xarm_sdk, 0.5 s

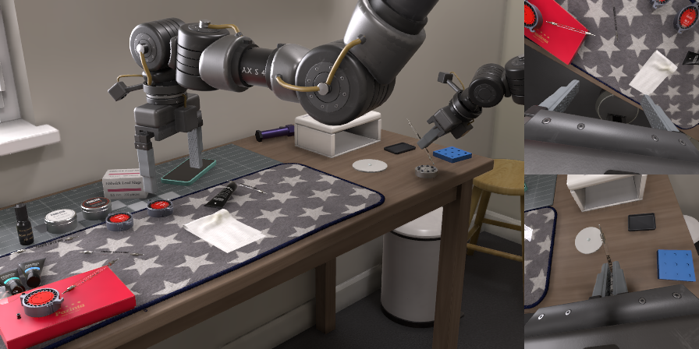R 360 -411 72, 65 -17 -74, -26 -97 0, 6. L 594 218 183, 0 0 -100, 0 -100 0, 110. Camera -16 957 546, 48 -80 -37, -86 -50 -4
right.set_servo_cartesian([359.5, -411.2, 72.4, -179.7, -42.1, -15.3])
right.set_gripper_position(49)
left.set_servo_cartesian([593.8, 218.1, 182.8, 180.0, 0.0, 0.0])
left.set_gripper_position(850)

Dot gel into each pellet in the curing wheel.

right.set_servo_cartesian([362.2, -414.7, 63.1, -179.8, -42.1, -15.2])
right.set_gripper_position(0)
left.set_servo_cartesian([594.1, 217.8, 182.7, 180.0, 0.0, 0.0])
